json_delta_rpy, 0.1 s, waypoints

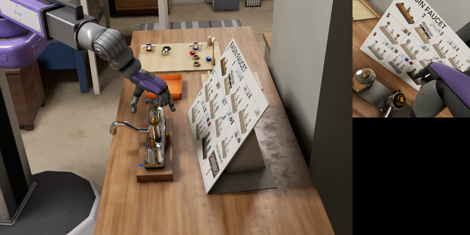R 619 -365 149, -4 -4 -100, 99 13 -5, 64, tips 15 -9 122, 16 103 119, 6 36 87, -8 31 78, -18 32 70. Camera 832 -1480 824, -11 84 -53, 99 11 -4

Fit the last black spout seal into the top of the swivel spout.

{"arm": {"position": {"x": -6.2, "y": 73.7, "z": 0.5}, "rotation": {"roll": 0.2, "pitch": 1.0, "yaw": 14.3}, "grip": 0.45, "thumb": {"thumb_x": 0.0, "thumb_y": 15.1, "thumb_z": -2.9}, "index": {"index_x": -0.5, "index_y": -15.3, "index_z": -0.4}, "middle": {"middle_x": -0.2, "middle_y": -0.5, "middle_z": -0.1}, "ring": {"ring_x": -0.3, "ring_y": 0.0, "ring_z": -1.0}, "little": {"little_x": 0.5, "little_y": -0.4, "little_z": -0.3}}}
